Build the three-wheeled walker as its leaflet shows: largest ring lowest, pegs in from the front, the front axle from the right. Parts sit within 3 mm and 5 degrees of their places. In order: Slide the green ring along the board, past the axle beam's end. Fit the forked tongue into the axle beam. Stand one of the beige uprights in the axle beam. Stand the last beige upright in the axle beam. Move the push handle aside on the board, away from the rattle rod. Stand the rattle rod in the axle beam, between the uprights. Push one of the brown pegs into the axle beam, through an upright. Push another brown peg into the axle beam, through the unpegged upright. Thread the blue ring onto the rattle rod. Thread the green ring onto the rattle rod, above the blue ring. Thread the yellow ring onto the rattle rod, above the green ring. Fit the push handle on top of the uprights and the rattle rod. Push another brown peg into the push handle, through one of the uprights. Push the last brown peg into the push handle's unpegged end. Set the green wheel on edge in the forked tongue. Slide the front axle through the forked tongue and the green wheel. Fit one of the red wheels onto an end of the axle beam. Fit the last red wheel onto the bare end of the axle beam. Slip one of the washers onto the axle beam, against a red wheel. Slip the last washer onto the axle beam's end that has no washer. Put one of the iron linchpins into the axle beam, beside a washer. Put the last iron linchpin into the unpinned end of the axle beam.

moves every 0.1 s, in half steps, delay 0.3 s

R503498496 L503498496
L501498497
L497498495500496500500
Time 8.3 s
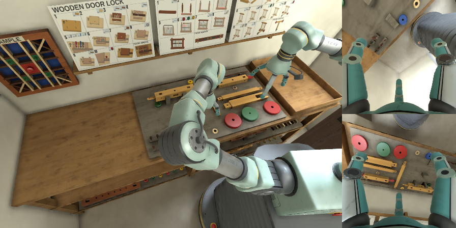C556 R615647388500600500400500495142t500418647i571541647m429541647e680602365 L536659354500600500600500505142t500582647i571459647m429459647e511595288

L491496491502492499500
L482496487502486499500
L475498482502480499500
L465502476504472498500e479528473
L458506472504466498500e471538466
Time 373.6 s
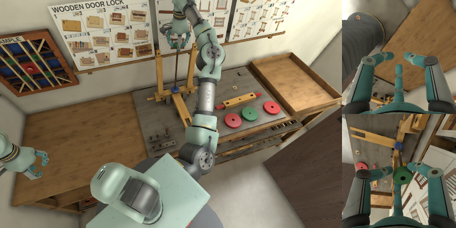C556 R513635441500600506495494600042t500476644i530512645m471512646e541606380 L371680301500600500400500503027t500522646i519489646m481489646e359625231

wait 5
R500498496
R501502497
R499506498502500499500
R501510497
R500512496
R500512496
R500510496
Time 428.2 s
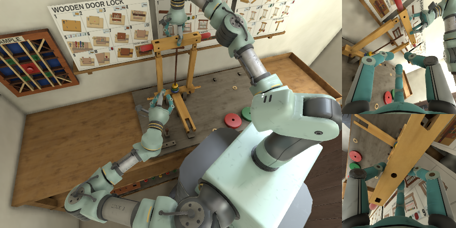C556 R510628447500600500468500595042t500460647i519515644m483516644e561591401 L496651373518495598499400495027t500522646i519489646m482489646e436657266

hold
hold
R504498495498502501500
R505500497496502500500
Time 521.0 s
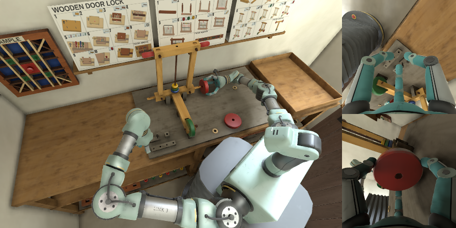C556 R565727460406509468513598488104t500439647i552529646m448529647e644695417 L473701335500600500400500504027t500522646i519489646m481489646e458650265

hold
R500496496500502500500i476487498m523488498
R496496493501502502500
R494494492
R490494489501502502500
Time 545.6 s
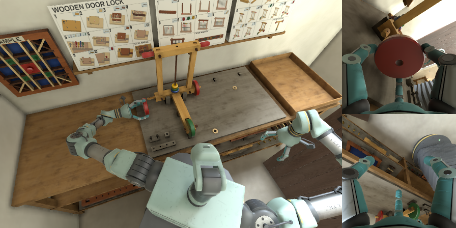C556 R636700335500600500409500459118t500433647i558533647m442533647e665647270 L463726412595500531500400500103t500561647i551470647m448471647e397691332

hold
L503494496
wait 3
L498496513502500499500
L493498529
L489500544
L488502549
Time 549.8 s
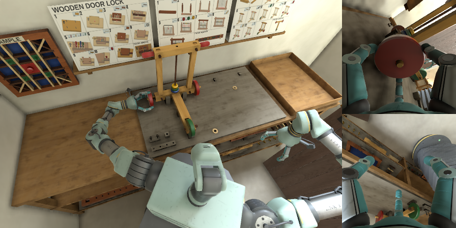C556 R636701335500600500409500459118t500433647i558533647m442533647e665647270 L470727430595498530499400499103t500561647i551470647m449471647e411706346

L514496501
L515496503
L515496503
L514496501
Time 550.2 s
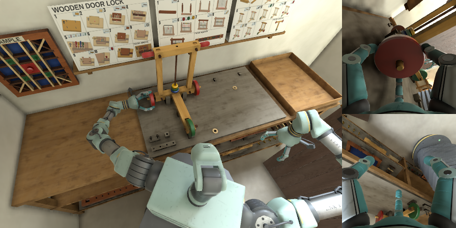C556 R636701335500600500409500459118t500433647i558533647m442533647e665647270 L472727431595499530499400499103t500561647i551470647m449471647e411706346

L512496501
hold
hold
hold
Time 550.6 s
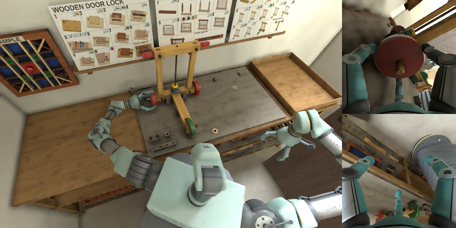C556 R636701335500600500409500459118t500433647i558533647m442533647e665647270 L474727432595499530499400499103t500561647i551470647m449471647e412707347

hold
Lt500492500i488507500m512507500
L503496496500500500500t500499500i500500501m500500501
Lt500501500i501499500m499499500
Lt500503500i502499500m498499500
L501498497t500504500i503499500m497499500
Lt500505500i505497500m495497500
Lm497497500
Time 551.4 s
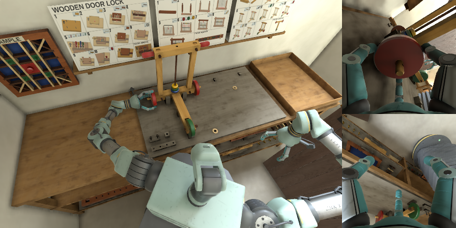C556 R636701335500600500409500459118t500433647i558533647m442533647e665647270 L475727432595499530499400499108t500563647i553469647m446469647e412707347

hold
Li501500500
hold
hold
Lt500499500
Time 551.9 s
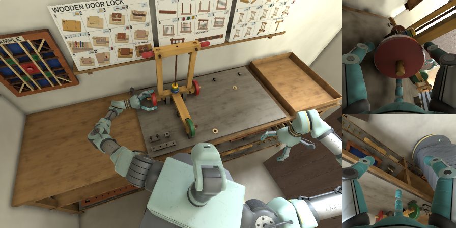C556 R636701335500600500409500459118t500433647i558533647m442533647e665647270 L475727432595499530499400499117t500567647i558467647m443467647e412707347

L501496497
hold
L495496496
L487496493
L469496489
L452498482
L441490479t500509500i507495500m492496500
L444476480t500512501i513492500m486493500
L458448484500502500500
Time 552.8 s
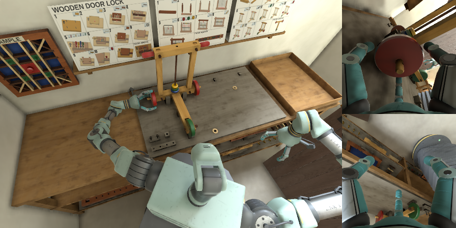C556 R636701335500600500409500459118t500433647i558533647m442533647e665647270 L472727431595499530499400500117t500567647i558467647m443466647e411706346

L477416490t500507499
L492394493
L499386494
L502404495500498500500
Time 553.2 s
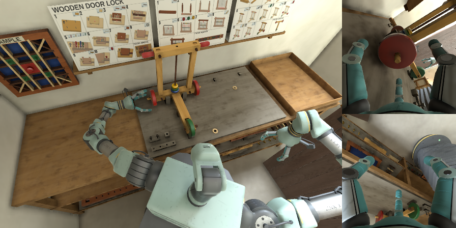C556 R636700335500600500409500459118t500433647i558533647m442533647e665647270 L463723429595499530499400500142t500579648i571459647m429459647e406701343

L500436496
hold
L501488497
hold
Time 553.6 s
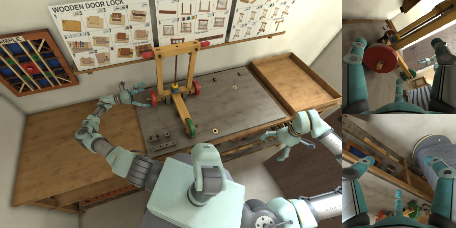C556 R636700335500600500409500459118t500433647i558533647m442533647e665647270 L463707428595499530499400500142t500582646i571459647m429459647e402692341

hold
hold
hold
hold
hold
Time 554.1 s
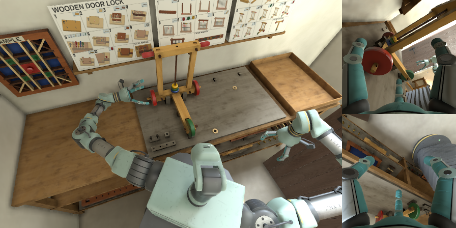C556 R636701335500600500409500459118t500433647i558533647m442533647e665647270 L463705428595499531499400500142t500582646i571459647m429459647e401691341

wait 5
L511492492498500505500t500495501i496502500m504502500
L524484485497502511500t500487501i489506500m511506500
L546470471492504523500t500488500
L565458461487504532500t500491499i491505499m508504499
L583450452483504541500t500495499i491506499m509505499
L591450445480504544500t500495500i490506500m509505500
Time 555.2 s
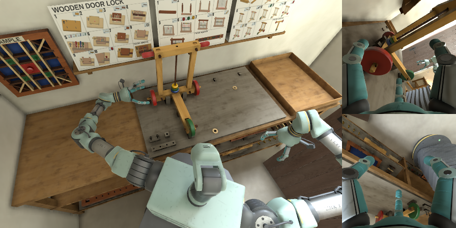C556 R636701335500600500409500459118t500433647i558533647m442533647e665647270 L465704427595502530502400501130t500573647i563463647m437464648e400688340

L592452443481504546500t500495500i490506500m510506500
L592456443482504548500t500493500i489506500m510506500
L592460443482504548500t500492500i490506500m510506500
L592466443482502548500t500492500i490506498m510506499
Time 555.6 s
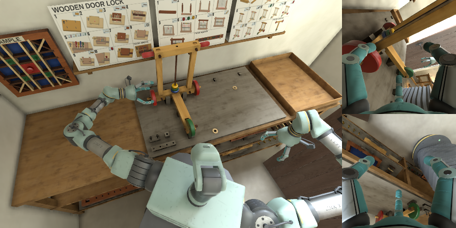C556 R636700335500600500409500459118t500433647i558533647m442533647e665647270 L478698420593525526523403510107t500565647i552470647m448470647e397677339

L592474443482500548500t500492500i490506494m510506495
L593480444485500549500t500491500i490506490m510506491
L594488443485500549500t500491500i490506489m511506488
L594494443486498550500t500488494i496502494m504502494
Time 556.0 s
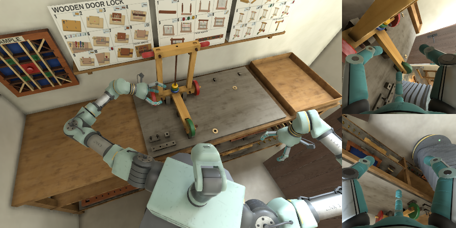C556 R636701335500600500409500459118t500433647i558533647m442533647e665647270 L493693411584551519548414518081t500555647i539478645m460477646e401677346

L598504441486498550500t500488490i497502496m503502495
L602512440488498549500t500488488m502501497
L608524439488496549500t500491496i496502497m504502497
L612534438488496549500t500492501i488507494m512506494
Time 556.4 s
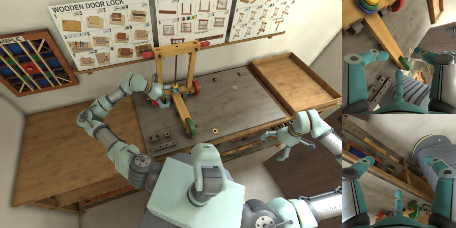C556 R636701335500600500409500459118t500433647i558533647m442533647e665647270 L507692402567573514569432524055t500541643i528484634m471483635e415677361

L616546441489494547500t500503503i500499500m500500501
L620554444489494544500t500501496i504498502m497498502
L620564448490492541500
L620570453491490539500t500499497
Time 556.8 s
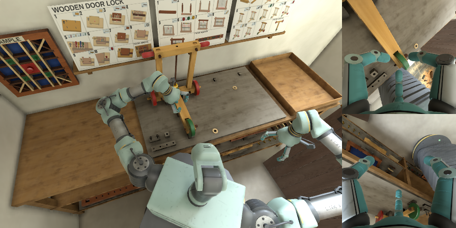C556 R636701335500600500409500459118t500433647i558533647m442533647e665647270 L524697392545589509584455530036t500529637i521488630m479487630e437672377

L621576459492490536500t500500499
L619578464494490531500m499500500
L619580469493490526500
L618580474496488522500
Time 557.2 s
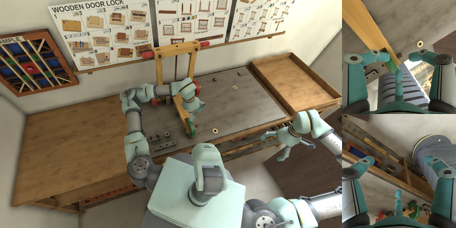C556 R636701335500600500409500459118t500433647i558533647m442533647e665647270 L543708384523597505590477536045t500531633i527485633m474485633e465669385

L612580477495488521500
L603574482498488517500
L581558487498492513500
L556540491499494507500
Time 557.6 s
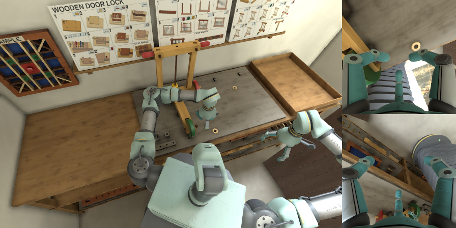C556 R636701335500600500409500459118t500433647i558533647m442533647e665647270 L562721380507600502590493542046t500531633i527485633m473485633e491672384

L531522495
hold
hold
hold
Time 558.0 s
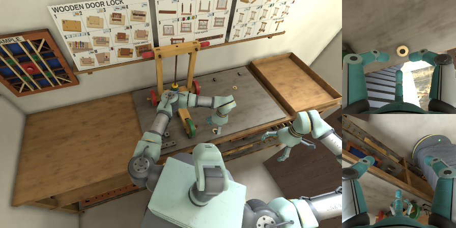C556 R637701335500600500409500459118t500433647i558533647m442533647e665647270 L575731377499600500588500547046t500531633i527485633m473485633e505675381

hold
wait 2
L495496498
L493498499
hold
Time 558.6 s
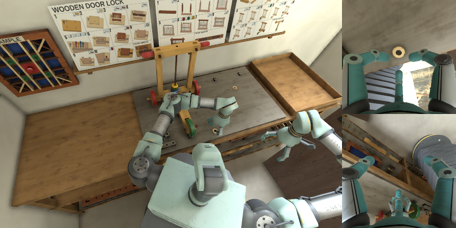C556 R636701335500600500409500459118t500433647i558533647m442533647e665647270 L576732377500600501588500547046t500531633i527485633m473485633e506676381

hold
hold
L497514499
L498532501
L498548501
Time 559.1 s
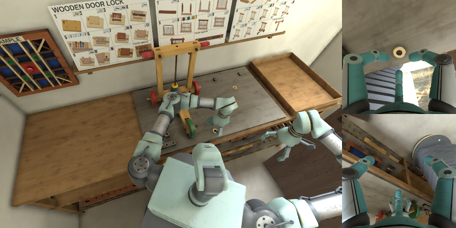C556 R636701335500600500409500459118t500433647i558533647m442533647e665647270 L576732377500600501588500547046t500531633i527485633m473485633e505676381

L500552500
L499546498
L497536499499500498500
L496520497
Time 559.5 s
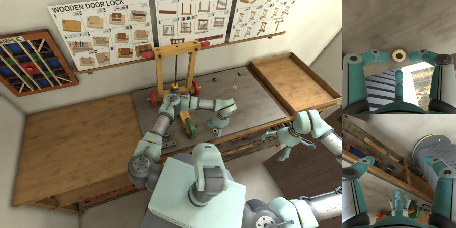C556 R636701335500600500409500459118t500433647i558533647m442533647e665647270 L576738378500600500588500547046t500531633i527485633m473485633e505680380

hold
L497500499500500500500
hold
hold
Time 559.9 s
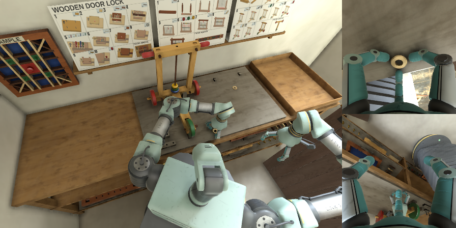C556 R636701335500600500409500459118t500433647i558533647m442533647e665647270 L576743378500600500588500547046t500531633i527485633m473485633e505683380

hold
L499500498
L497502499
L497504499
L497506499
Lt500497500i496502500m504502500
hold
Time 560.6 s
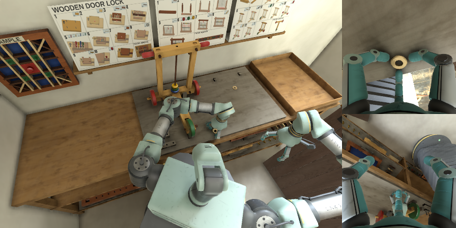C556 R636701335500600501409500459118t500433647i558533647m442533647e665647270 L576743378500600500588500547046t500531633i527485632m473485632e505683380

L496504497t500497500i496502500m504502500
Lt500495500i496502500m504502500
L496504497i496502501m504502501
Lt500496501i496502501m503502501
Lt500501500i500500501m500500501
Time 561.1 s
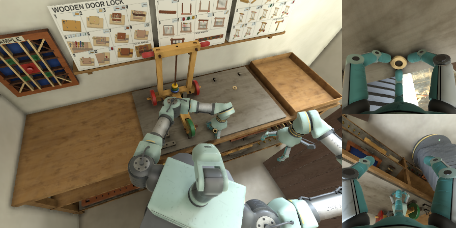C556 R636701335500600500409500459118t500433647i558533647m442533647e665647270 L576743378500600500588500547038t500528632i523487632m477486632e505683380

Lt500499499i497502498m503502498
Lt500497497i494503496m506504496
Lt500495498i493504496m507504496
hold
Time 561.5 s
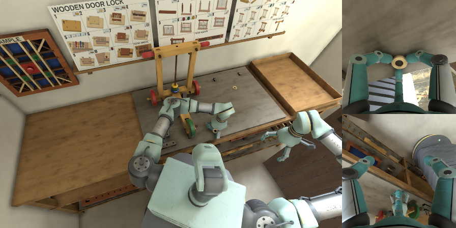C556 R636701335500600500409500459118t500433647i558533647m442533647e665647270 L576743378500600500588500547033t500525632i521488632m479488632e505683380

hold
L496490497
L496478497
L495462498
L490446498499502498500
